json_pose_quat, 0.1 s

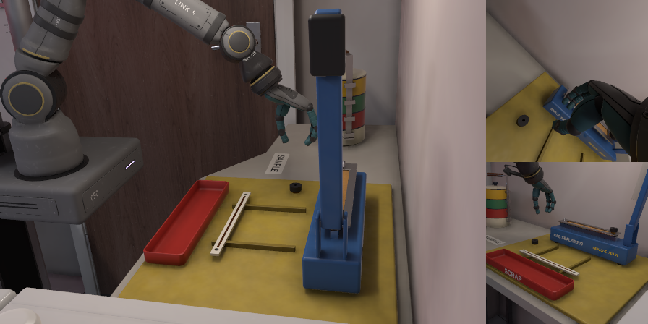R 563 98 146, 0 0 -100, 100 -3 0, 34, tips 12 16 104, 18 63 105, 3 62 105. Base. Camera 716 -824 491, -26 89 -39, 97 25 -7
{"arm": {"position": [0.563, 0.098, 0.146], "rotation": [0.001, -0.718, -0.696, -0.001], "gripper": 0.034, "thumb": [0.012, 0.016, 0.104], "index": [0.018, 0.063, 0.105], "middle": [0.003, 0.062, 0.105]}, "base": [0.000, 0.000, 0.000]}

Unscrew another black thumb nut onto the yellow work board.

{"arm": {"position": [0.588, 0.039, 0.156], "rotation": [0.001, -0.779, -0.627, -0.001]}}
